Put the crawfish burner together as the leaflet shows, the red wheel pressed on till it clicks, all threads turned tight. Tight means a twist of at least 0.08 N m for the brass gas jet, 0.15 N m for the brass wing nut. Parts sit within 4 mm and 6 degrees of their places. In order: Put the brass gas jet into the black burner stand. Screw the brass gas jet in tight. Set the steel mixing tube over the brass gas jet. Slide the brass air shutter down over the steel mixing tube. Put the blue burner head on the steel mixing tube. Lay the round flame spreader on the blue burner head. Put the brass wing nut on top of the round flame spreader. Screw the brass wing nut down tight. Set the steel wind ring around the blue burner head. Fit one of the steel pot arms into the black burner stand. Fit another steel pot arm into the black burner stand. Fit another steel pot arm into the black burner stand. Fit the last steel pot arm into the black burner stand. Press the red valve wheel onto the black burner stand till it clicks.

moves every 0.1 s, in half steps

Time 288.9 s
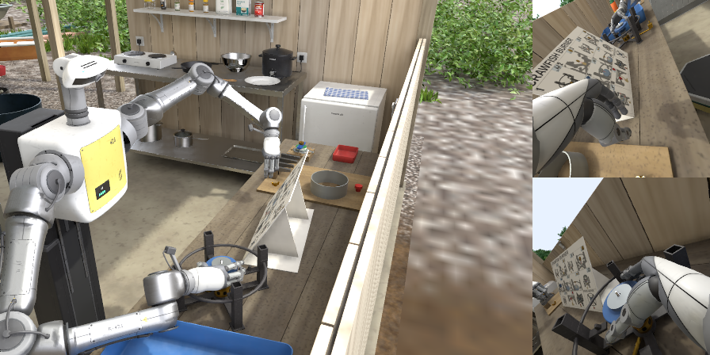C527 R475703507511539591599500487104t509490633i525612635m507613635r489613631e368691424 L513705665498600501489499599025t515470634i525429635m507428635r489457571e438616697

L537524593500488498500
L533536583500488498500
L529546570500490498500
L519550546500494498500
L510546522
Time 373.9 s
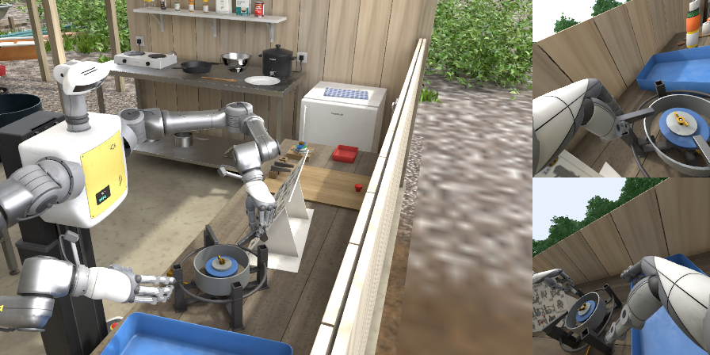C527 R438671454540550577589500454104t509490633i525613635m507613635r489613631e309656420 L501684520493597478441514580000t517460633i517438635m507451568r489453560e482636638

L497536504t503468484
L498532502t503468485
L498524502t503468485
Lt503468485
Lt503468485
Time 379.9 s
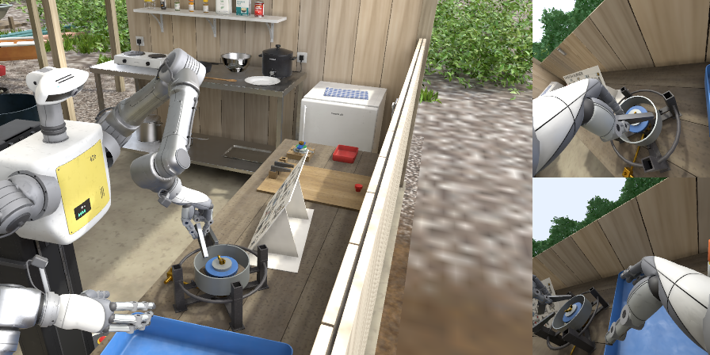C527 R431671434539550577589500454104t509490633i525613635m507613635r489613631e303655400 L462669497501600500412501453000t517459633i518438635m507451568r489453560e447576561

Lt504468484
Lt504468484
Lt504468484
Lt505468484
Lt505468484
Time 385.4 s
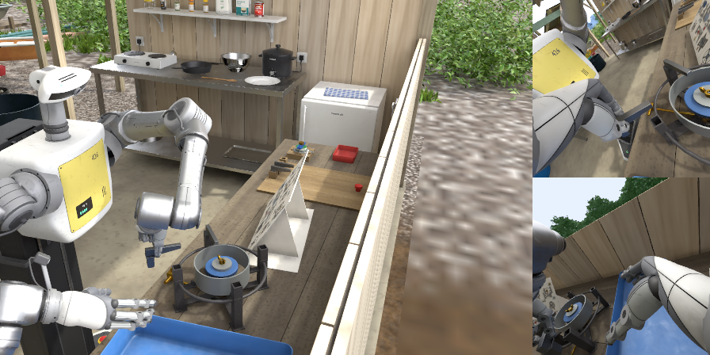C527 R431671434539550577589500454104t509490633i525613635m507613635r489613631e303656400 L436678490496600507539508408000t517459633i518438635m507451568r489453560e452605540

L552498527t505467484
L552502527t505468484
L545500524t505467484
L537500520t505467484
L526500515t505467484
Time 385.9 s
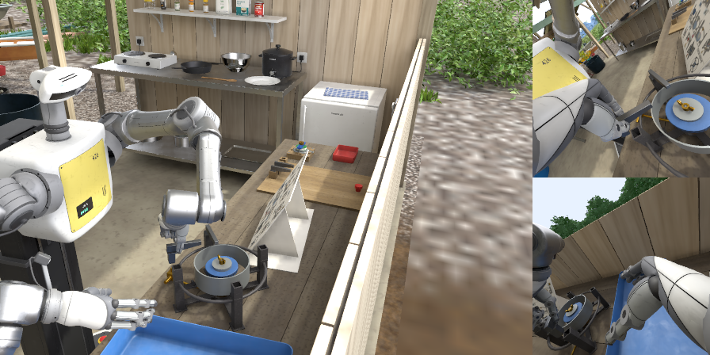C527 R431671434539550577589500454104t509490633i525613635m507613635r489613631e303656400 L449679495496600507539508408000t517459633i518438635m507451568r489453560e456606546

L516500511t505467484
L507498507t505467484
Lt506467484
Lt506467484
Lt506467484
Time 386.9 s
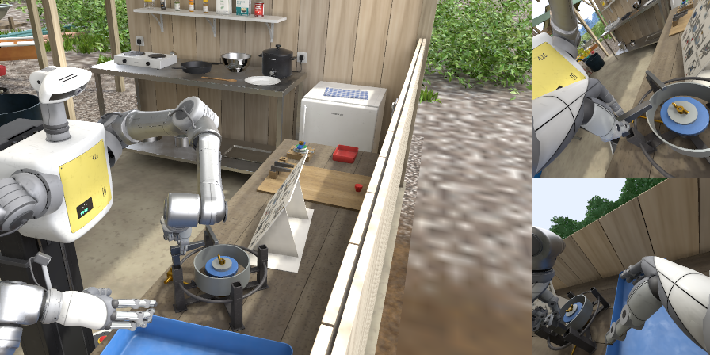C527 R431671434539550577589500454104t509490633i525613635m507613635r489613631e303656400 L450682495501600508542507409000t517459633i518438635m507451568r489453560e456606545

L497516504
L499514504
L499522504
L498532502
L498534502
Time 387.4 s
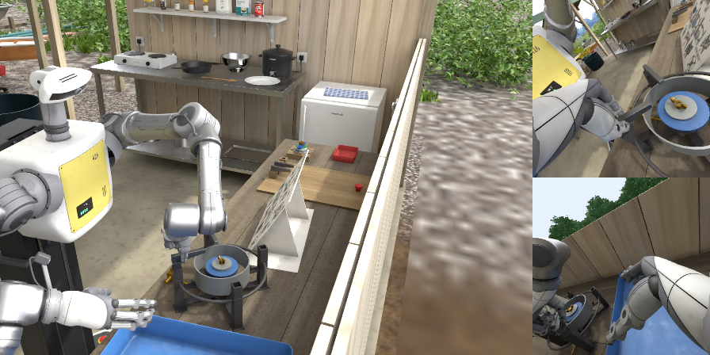C527 R431671435539550577589500454104t509490633i525613635m507613635r489613631e303656400 L450689495501600509542507409000t517459633i518438635m507451568r489453560e457609544

L497530504
L497518504
hold
hold
Lt505470486i505528487
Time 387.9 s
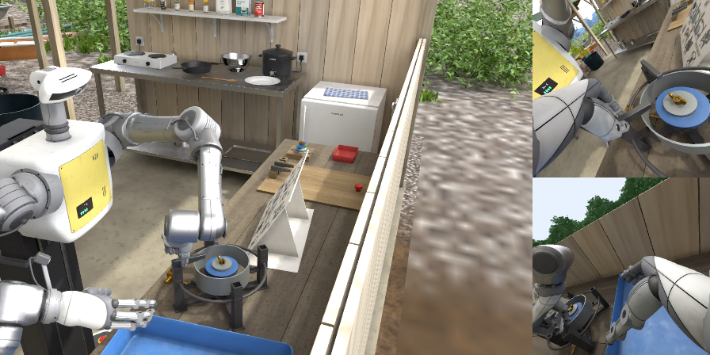C527 R431671434539550577589500454104t509490633i525613635m507613635r489613631e303656400 L450692496501600509542507409000t517459633i518438635m507451568r489453560e457612544

Lt502486495i502513495
L498494502t500501500i501500500
L498488502i501500500
L499468506i500500499
L502448512t500500499i499500500
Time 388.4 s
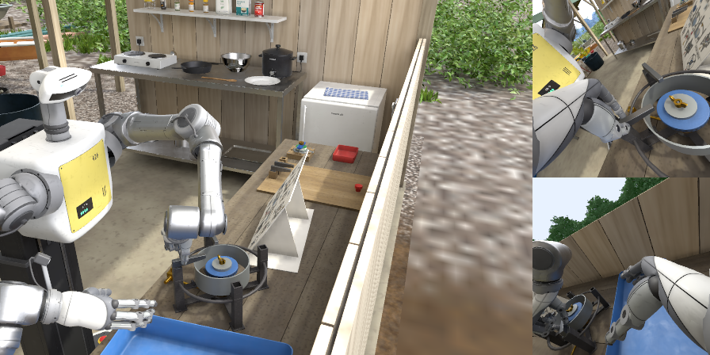C527 R431671434539550577589500454104t509490633i525613635m507613635r489613631e303656400 L450688496501600508542507409002t517462634i518436635m507451568r489453560e457610544

L510436538500504500500t500501500i500498500
L519438568500506500500t499506500i499494500m500500502r500501503
L529456592500508500500t499506501i499495500m500499504r500501505e520448576
L533478605500510500500t499505501m500500506r500501506
L534496609500512500500m500502508r500501506
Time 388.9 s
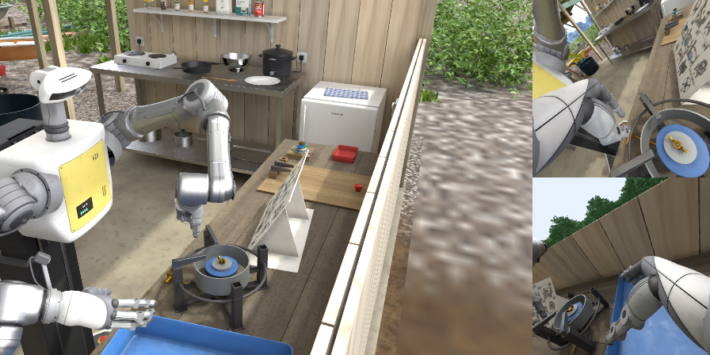C527 R431671435539550577589500454104t509490633i525613635m507613635r489613631e303656400 L457677516503600507535506407010t516467634i517431636m507451573r489454566e461597562

L534506609500512502500r500501505
L536510610500510502500t500501500m499500503r500502504
L536510610500510500500m499500502e514488587
L534510609500512500500m500500502
L534510609502512500500m500500502r500500501
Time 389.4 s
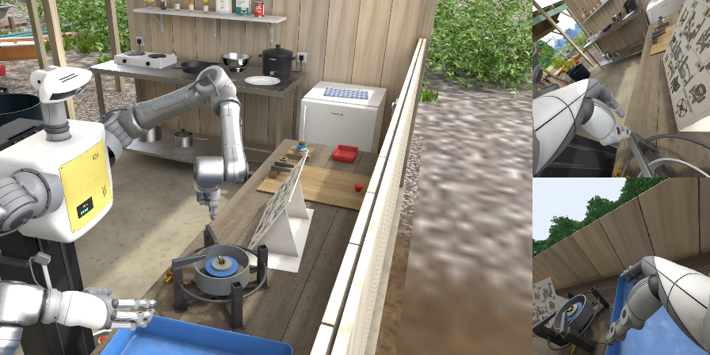C527 R431671434539550577589500454104t509490633i525613635m507613635r489613631e303656400 L467679544503600505525505403010t515469634i517431636m507453579r489456571e466593587

L534512611502510500500m500500502
L534512611500510500500
L534510609500512500500e491496590
L534510609500512500500e485496587
L534510609500510500500e481500588
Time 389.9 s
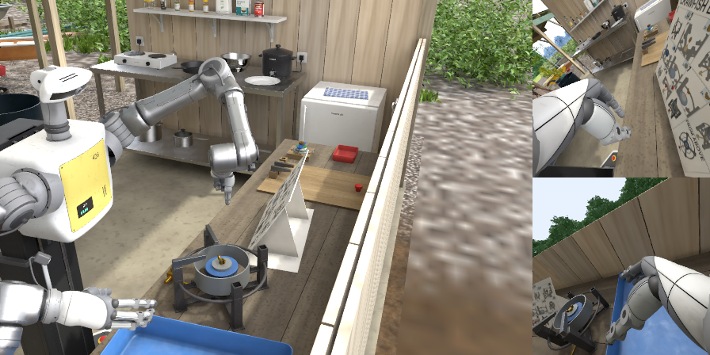C527 R431671434539550577589500454104t509490633i525613635m507613635r489613631e303656400 L477682572503600504515504401010t515469634i517431636m507453580r489456571e465592613

L536512612500510500500e477502587
L536512612500512500500
L534512611500512500500
L534512611502510500500
L536510610502510500500
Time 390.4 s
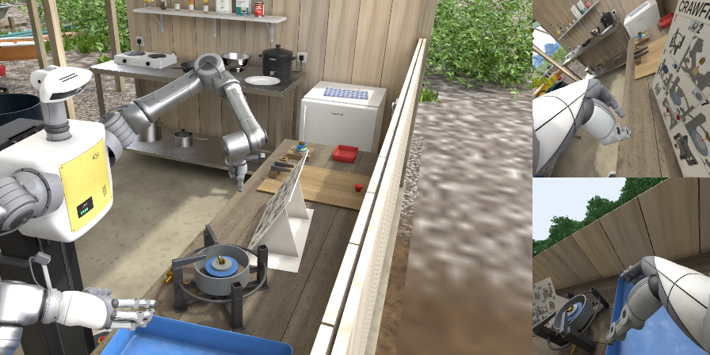C527 R431671435539550577589500454104t509490633i525613635m507613635r489613631e303656400 L487685600502600503506503400010t515469634i517431636m507453580r489456571e457594637

L536510610500512500500
L534510609500512500500e458508568
L534512611500512498500e457508562
L536512612500512498500
L536510612500510500500
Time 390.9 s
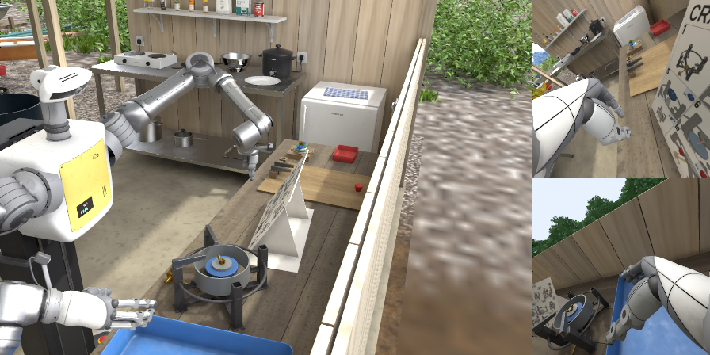C527 R431671435539550577589500454104t509490633i525613635m507613635r489613631e303656400 L497688628502600502495502400010t515469634i517431636m507453580r489456571e446597656

L536510610500510500500
L534512609500512498500e461532552
L534512611502512498500
L536510612500512498500
L536510610500512500500
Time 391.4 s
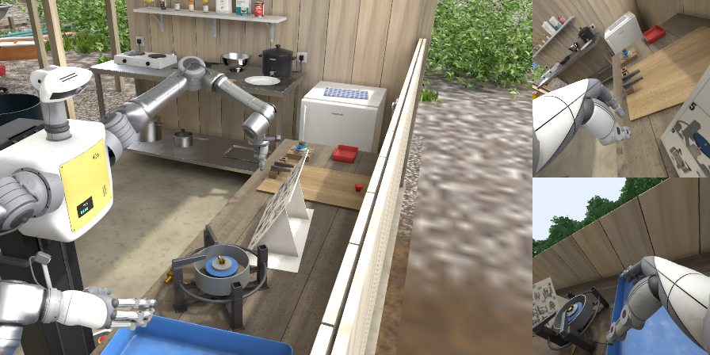C527 R431671435539550577589500454104t509490633i525613635m507613635r489613631e303656400 L507691656501600501485501401010t515469634i517431636m507453580r489456571e435603669

L534510609500510500500
L534510609500510498500
L534510609500512498500
L534510609502512498500e497512506
L534510609502512498500
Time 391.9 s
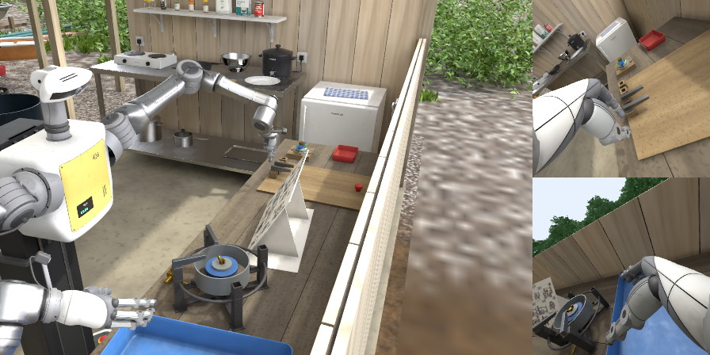C527 R431671435539550577589500454104t509490633i525613635m507613635r489613631e303656400 L517694685500600500475500403010t515469634i517431636m507453580r489456571e431608674

L537510608500512498500
L533516605500510498500
L532522599500510498500
L528534588502510498500
L524544575502508498500
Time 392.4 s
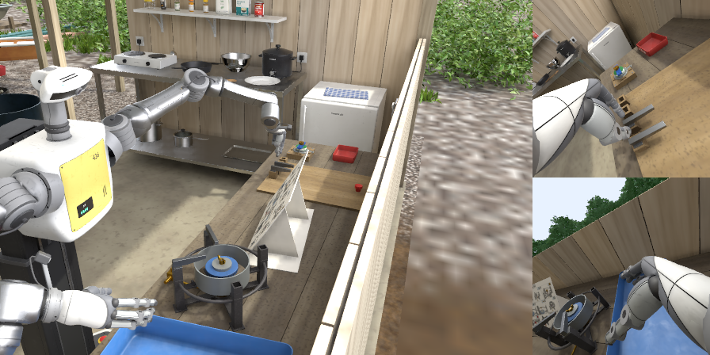C527 R431671435539550577589500454104t509490633i525613635m507613635r489613631e303656400 L526701709499600499466499406010t515469634i517431636m507453580r489456571e436616673

L516546551
L509542530502504498500
L502530512
L499516504
L498506502500500498500
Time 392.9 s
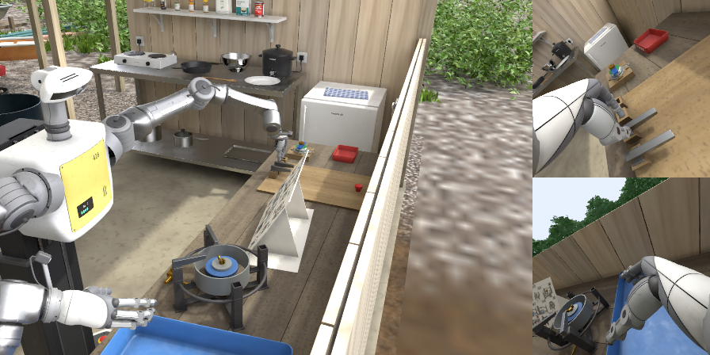C527 R431671435539550577589500454104t509490633i525613635m507613635r489613631e303656400 L528710715500600500464500407010t515469634i517431636m507453580r489456571e441624672

hold
hold
hold
hold
hold
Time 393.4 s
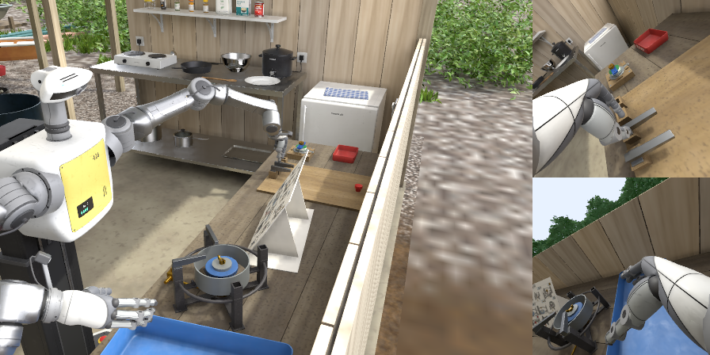C527 R431671435539550577589500454104t509490633i525613635m507613635r489613631e303656400 L528710715500600500464500407010t515469634i517431636m507453580r489456571e441624672

L497496495
hold
hold
hold
L498512500t500499500i500501500
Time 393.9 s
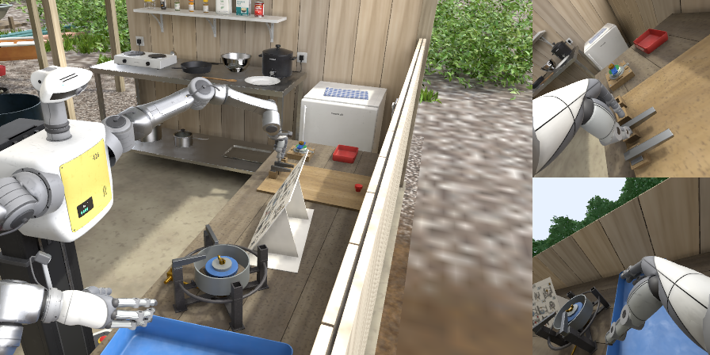C527 R431671435539550577589500454104t509490633i525613635m507613635r489613631e303656400 L528710715500600500464500407010t515469634i517431636m507453580r489456571e441624672

L500528500t501492498i501508498m500500499r500500499
L500530500500498500500t500499500i499502500m500500501r500501500
L498524500t500495499i500505499m500500499
L496514499t501489497i502511497m500500497r500500497
L498506500t499500500i500501500m500499500r500499500
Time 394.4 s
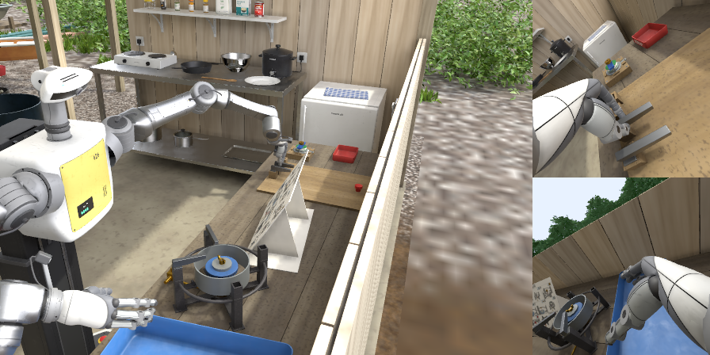C527 R431671435539550577589500454104t509490633i525613635m507613635r489613631e303656400 L528717715500600500465500406000t517462633i518438634m507453578r489457570e443628671

L498502500t499504501i499496501m500500501r500500501
Li498494501r500500502
Li499496501
Li500499500
Lt500498500i500502500
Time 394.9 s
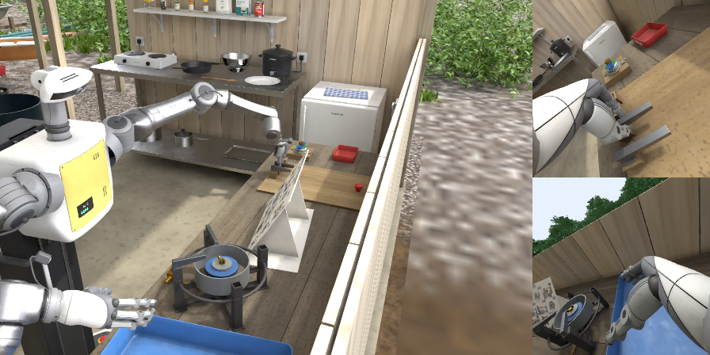C527 R431671435539550577589500454104t509490633i525613635m507613635r489613631e303656400 L528717715500600500465500406007t516466634i517433636m507453580r489457571e443628671

Lt501495500i501506500
L498500498
Lt501496500i501506500
L498498500t500499500i500502499
Lt501488496i502515495m500500499r500500498
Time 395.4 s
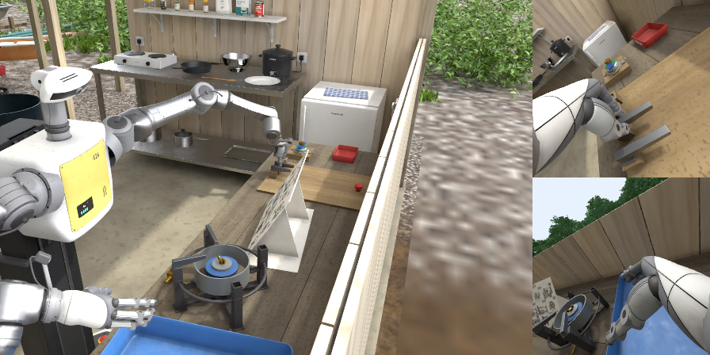C527 R431671435539550577589500454104t509490633i525613635m507613635r489613631e303656400 L528717715500600500465500406001t516463634i517437636m507453580r489457571e443628671

Lt503475490i505526488m500500496r500500497
Lt504467484i507533482r500500497
Lt504467484m500500497r500500497
Lt504467484i507533482m500500497r500500497
L498494500t504467485i507533483m500500497r500500497
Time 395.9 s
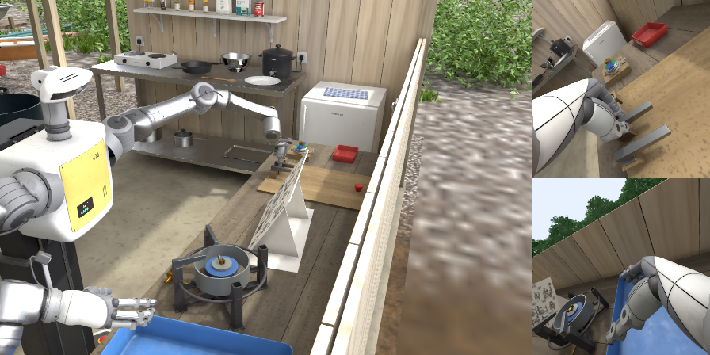C527 R431671435539550577589500454104t509490633i525613635m507613635r489613631e303656400 L528717715500600500465500406000t517461634i517439635m507453575r489456566e443628671

L498476500t504467485m500500497r500500497
L498454498t504467484m500500497r500499497
L496436497t504467484i507533482m500500497r500499497
L495428495500498500500t504467484m500500497r500499497e486462502
L489416480500490500500t504467484m500500497r500499498e488450498
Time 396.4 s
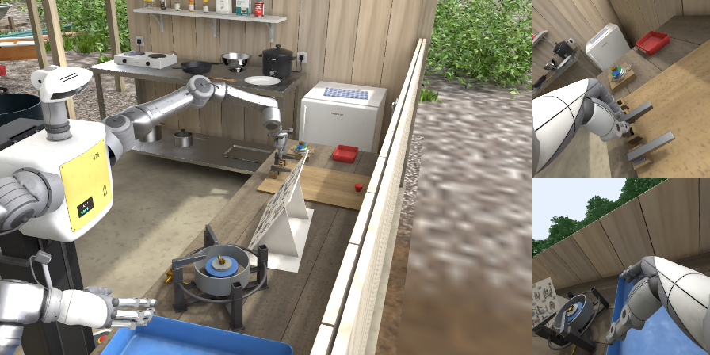C527 R431671435539550577589500454104t509490633i525613635m507613635r489613631e303656400 L528704715500600500467500406000t517460634i517439636m507452570r489455562e440622672

L482410460498476500500t504467484m500499497r500499498
L473426433498460500500t504467484r500498499
L462448410500446502500t504467484
L460466398500438502500t504468484e516478480
L459474394500436502500t504468484
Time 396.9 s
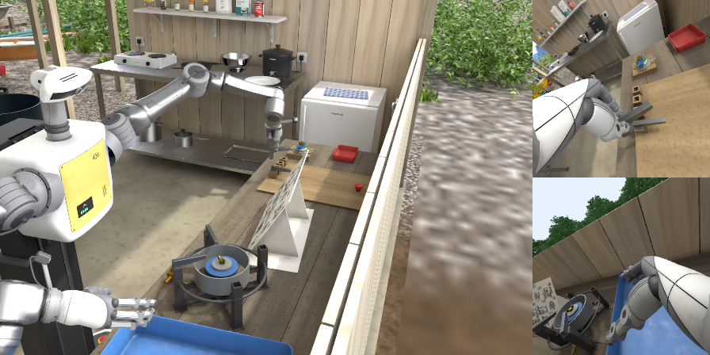C527 R431671435539550577589500454104t509490633i525613635m507613635r489613631e303656400 L520689694502600500509500400000t517460634i517439636m507451568r489453560e438610670

L459480394500434502500t504468484
L460478392500434502500t504468485
L460480392500434502500t503468485
L460480392497434504500t503468485
L460478392497434504500t503468485e532492467
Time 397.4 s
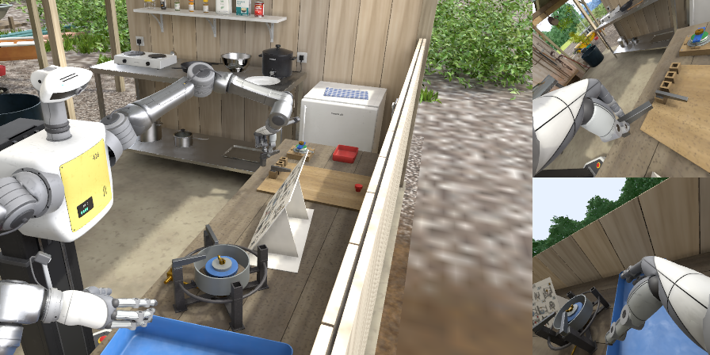C527 R431671435539550577589500454104t509490633i525613635m507613635r489613631e303656400 L509684666502600501564499423000t517460634i517439635m507451568r489453560e444608664

L459478394500436502500t503468485e528490468
L459478394500436502500t503468485e522496475
L460480392498434502500t503468485e519502481
L459480394498434502500t503468485
L459480394498434502500t503468485
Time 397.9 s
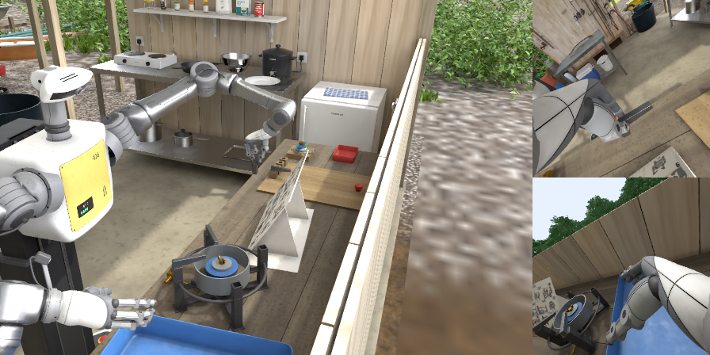C527 R431671435539550577589500454104t509490633i525613635m507613635r489613631e303656400 L499679639502600503596499471000t517460634i517439635m507451568r489453560e448606659

L459478394498434502500t503468485
L459478394498434502500t503468485
L459478394498434502500t503468485e498494500
L461480394498434502500t503468485e495496503
L461480392496434501500t503468485
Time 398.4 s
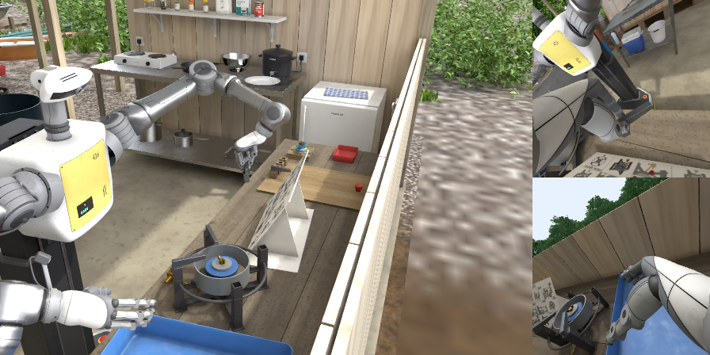C527 R431671435539550577589500454104t509490633i525613635m507613635r489613631e303656400 L488674611500600504595498530000t517460634i517439635m507451568r489453560e447605659

L461480394496434501500t503468485
L467478393498434502500t503468485
L472478392498434502500t503468485
L480478389496434501500t503468485e499484492
L486478388496436501500t503468485
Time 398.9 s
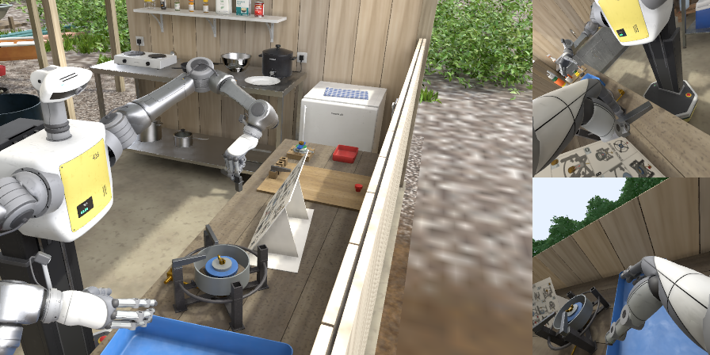C527 R431671435539550577589500454104t509490633i525613635m507613635r489613631e303656400 L481669582498600504563498578000t517460634i517439635m507451568r489453560e445602660

L495478388496438501500t503468485
L503480387496438499500t503468485
L513480389496440499500t503468485
L523480390496444499500t503468485
L532482394498448500500t503468485e530462432
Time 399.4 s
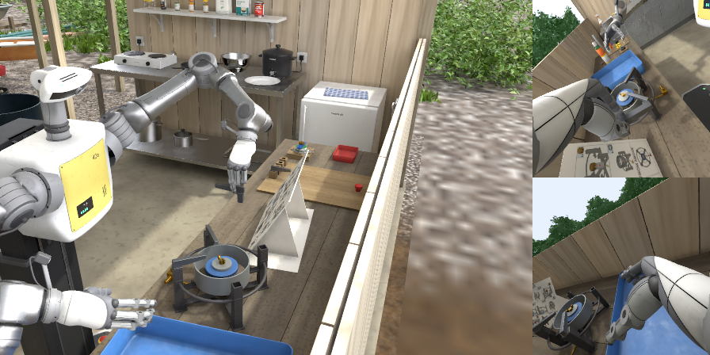C527 R431671435539550577589500454104t509490633i525613635m507613635r489613631e303656400 L484665553496600502515499599000t517460634i517439636m507451568r489453560e450595650

L538484395498450500500t503468485e530458420
L546486398496452499500t503468485e529462414
L551492403496456499500t503468485
L552506411498458498500t503468485
L547522417498462498500t503468485
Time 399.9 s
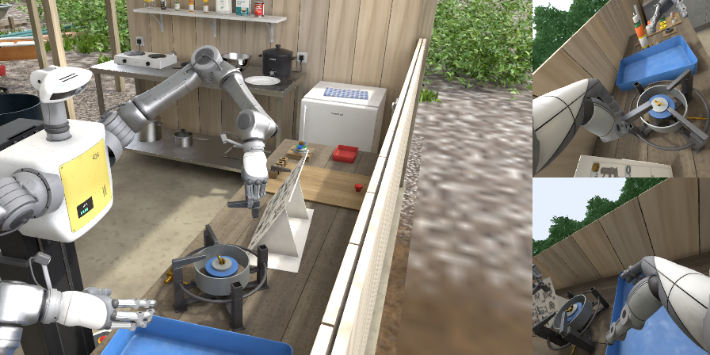C527 R431671434539550577589500454104t509490633i525613635m507613635r489613631e303656400 L497664527495600500475499597000t517460634i517439636m507451568r489453560e457585627

L538544433498470498500t503468485
L526560452498478498500t503468485
L515562474498486498500t503468485
L508552489t503468485
L503534496498496500500t503468485
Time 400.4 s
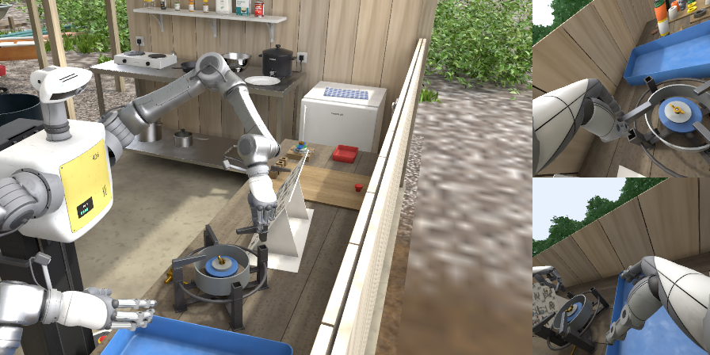C527 R431671434539550577589500454104t509490633i525613635m507613635r489613631e303656400 L502679518496600499462499592000t517460634i517439636m507451568r489453560e463588612

L500516500498498500500t503468485
L498504502t503468485
Lt503468485
L498498502t503468485
Lt503468485
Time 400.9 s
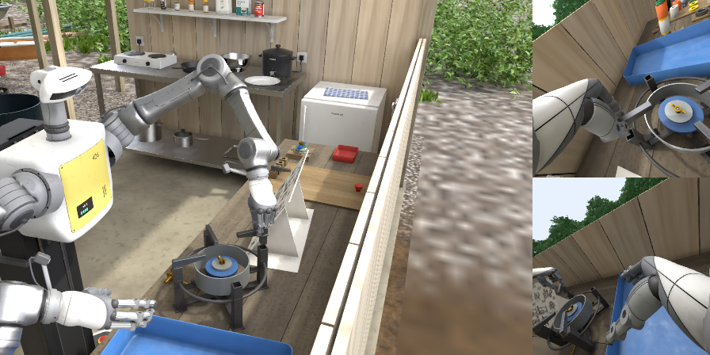C527 R431671434539550577589500454104t509490633i525613635m507613635r489613631e303656400 L502680517496600499461500592000t517460634i517439636m507451568r489453560e464589611

Lt503468485
Lt503468485
L497498504t503468485
L499498506t503468485
Lt503468485
